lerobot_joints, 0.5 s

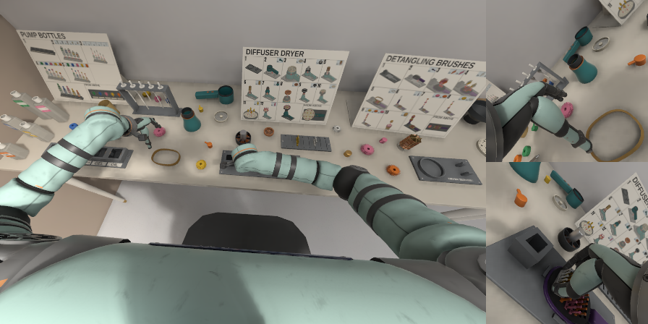R joints 47 17 -70 96 44 -108 116, 415 15 37, -2 -5 -100, 100 -2 -2, 18, tips 13 17 104, 13 59 105, 5 36 58. L joints 10 61 -13 109 64 -72 49, 454 381 116, -1 0 -100, -100 2 1, 81, tips 13 10 103, 18 -89 104, 3 -89 105. Torso joints 300. Base. Camera 95 6 630, 46 3 -89, 7 -100 0
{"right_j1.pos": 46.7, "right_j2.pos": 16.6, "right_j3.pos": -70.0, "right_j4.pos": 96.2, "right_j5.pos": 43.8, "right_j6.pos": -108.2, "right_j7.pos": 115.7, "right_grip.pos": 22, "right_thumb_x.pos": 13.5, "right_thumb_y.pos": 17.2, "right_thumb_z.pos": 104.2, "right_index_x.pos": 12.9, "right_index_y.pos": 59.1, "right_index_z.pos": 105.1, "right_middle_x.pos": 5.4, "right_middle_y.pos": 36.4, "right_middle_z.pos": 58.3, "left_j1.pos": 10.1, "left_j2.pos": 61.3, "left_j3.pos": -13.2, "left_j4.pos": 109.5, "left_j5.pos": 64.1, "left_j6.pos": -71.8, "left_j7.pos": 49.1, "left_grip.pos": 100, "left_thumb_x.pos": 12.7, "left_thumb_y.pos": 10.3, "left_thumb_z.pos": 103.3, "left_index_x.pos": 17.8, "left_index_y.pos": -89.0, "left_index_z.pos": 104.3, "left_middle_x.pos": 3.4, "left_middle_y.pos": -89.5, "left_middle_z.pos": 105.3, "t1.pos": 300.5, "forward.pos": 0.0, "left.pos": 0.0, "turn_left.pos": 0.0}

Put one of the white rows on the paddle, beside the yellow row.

{"right_j1.pos": 46.7, "right_j2.pos": 16.5, "right_j3.pos": -70.1, "right_j4.pos": 95.9, "right_j5.pos": 43.5, "right_j6.pos": -107.8, "right_j7.pos": 115.7, "right_grip.pos": 24, "right_thumb_x.pos": 13.5, "right_thumb_y.pos": 16.2, "right_thumb_z.pos": 104.2, "right_index_x.pos": 12.9, "right_index_y.pos": 60.3, "right_index_z.pos": 105.2, "right_middle_x.pos": 5.3, "right_middle_y.pos": 36.4, "right_middle_z.pos": 58.2, "left_j1.pos": 10.1, "left_j2.pos": 61.3, "left_j3.pos": -13.2, "left_j4.pos": 109.5, "left_j5.pos": 64.1, "left_j6.pos": -71.8, "left_j7.pos": 49.1, "left_grip.pos": 100, "left_thumb_x.pos": 12.7, "left_thumb_y.pos": 10.3, "left_thumb_z.pos": 103.3, "left_index_x.pos": 17.8, "left_index_y.pos": -89.0, "left_index_z.pos": 104.3, "left_middle_x.pos": 3.4, "left_middle_y.pos": -89.5, "left_middle_z.pos": 105.3, "t1.pos": 300.5, "forward.pos": 0.1, "left.pos": -0.1, "turn_left.pos": 0.0}
